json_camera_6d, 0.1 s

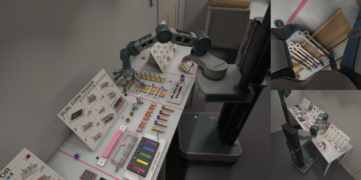R -45 -51 1418, 10 73 68, 41 -65 64, 141, tips 0 -80 158, 124 0 138, 0 80 157, -124 0 138. Base. Camera 1721, -10 -73 -68
{"arm": {"position": [-0.045, -0.051, 1.418], "rotation": [-0.907, -0.215, 0.363, 0.410, -0.654, 0.636], "gripper": 0.141, "thumb": [0.000, -0.080, 0.158], "index": [0.124, 0.000, 0.138], "middle": [0.000, 0.080, 0.157], "ring": [-0.124, 0.000, 0.138]}, "base": [0.000, 0.000, 0.000]}

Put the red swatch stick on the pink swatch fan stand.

{"arm": {"position": [-0.045, -0.048, 1.420], "rotation": [-0.907, -0.217, 0.361, 0.410, -0.653, 0.637], "gripper": 0.141, "thumb": [0.000, -0.080, 0.158], "index": [0.124, 0.000, 0.138], "middle": [0.000, 0.080, 0.157], "ring": [-0.124, 0.000, 0.138]}, "base": [0.000, 0.000, 0.000]}
